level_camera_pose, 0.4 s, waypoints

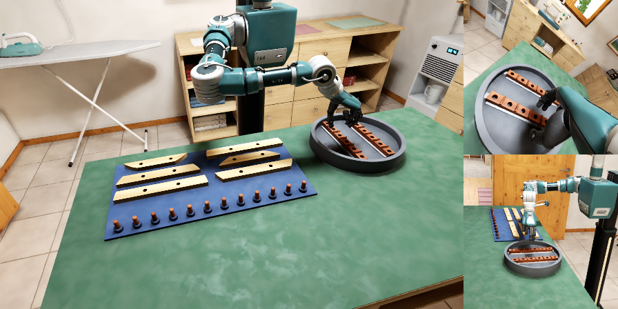R 345 477 772, 1 100 0, 99 -1 11, 46, tips 15 17 124, 24 77 125, 7 78 125, -10 41 62, -22 40 56. Base. Camera 586, -2 61 79, 100 4 0
R586619443501600500599499511046t500500500i500500500m500500500r500500500l500500500 B500500500

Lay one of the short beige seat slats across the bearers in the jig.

R561618439501600500594499465046r500500503l500500503
